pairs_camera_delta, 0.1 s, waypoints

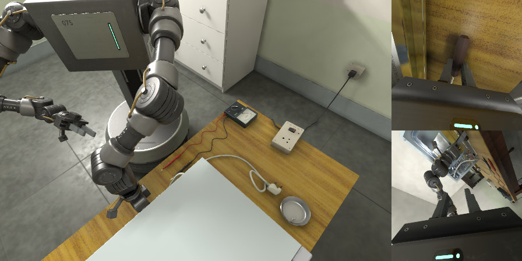R -420 11 801, 85 40 -34, 33 9 94, 38. L -176 298 761, 27 73 63, -63 -36 68, 21. Camera 801, -6 -58 -81

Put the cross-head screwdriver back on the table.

R: position x=+0 y=+0 z=+0 rotation rx=-0.3 ry=+0.1 rz=-0.2 | L: position x=+1 y=+0 z=+1 rotation rx=+0.1 ry=-0.1 rz=+0.0 grip=-21
